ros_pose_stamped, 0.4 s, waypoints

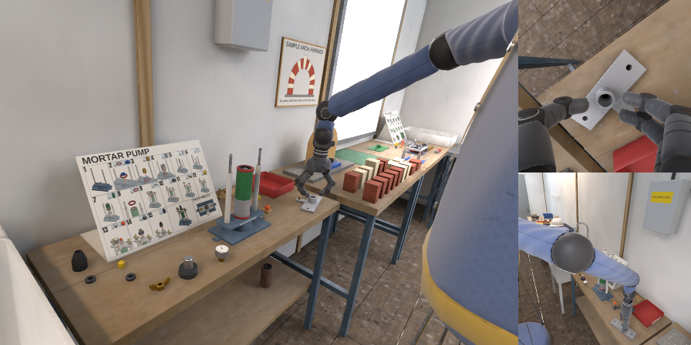R 685 -662 48, 0 0 -100, 61 79 0, 47, tips 0 -35 160, 15 34 161, -15 34 161. Base. Camera 149 402 528, 59 -74 -33, -76 -65 9
pose: {position: {x: 0.6855, y: -0.6615, z: 0.0476}, orientation: {x: 0.323, y: 0.946, z: 0.001, w: 0.002}}
gripper: {position: 0.0466}
thumb: {thumb_x: 0.0000, thumb_y: -0.0352, thumb_z: 0.1598}
index: {index_x: 0.0152, index_y: 0.0340, index_z: 0.1614}
middle: {middle_x: -0.0152, middle_y: 0.0337, middle_z: 0.1609}
base: {forward: 0.0000, left: 0.0000, turn_left: 0.000}

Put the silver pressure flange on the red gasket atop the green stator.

pose: {position: {x: 0.6849, y: -0.6604, z: 0.0233}, orientation: {x: 0.323, y: 0.946, z: 0.002, w: -0.002}}
gripper: {position: 0.0430}
thumb: {thumb_x: 0.0000, thumb_y: -0.0342, thumb_z: 0.1584}
index: {index_x: 0.0152, index_y: 0.0316, index_z: 0.1600}
middle: {middle_x: -0.0152, middle_y: 0.0308, middle_z: 0.1595}
